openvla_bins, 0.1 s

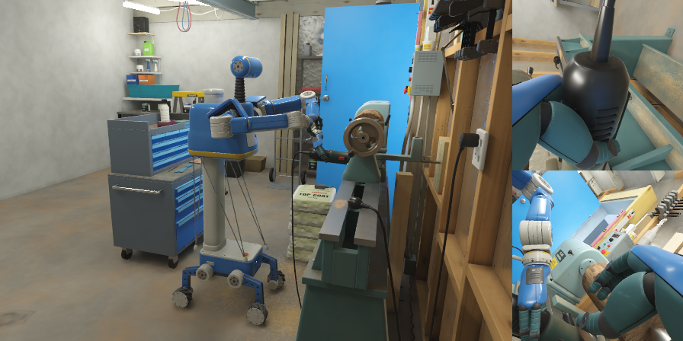R 295 -192 1812, 44 58 69, 48 -80 37, 30, tips 15 24 125, 21 69 125, 4 70 125. L 377 -64 1970, 58 82 0, 32 -22 92, 38, tips 19 -26 123, 20 -79 127, 7 -78 125. Base. Camera 1373, 1 -97 -24

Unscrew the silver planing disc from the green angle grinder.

128 128 128 128 128 128 80 128 128 128 128 128 128 128 128 128 115 127 135 128 128 128 59 129 127 127 128 134 127 128 127 128 128 128 128
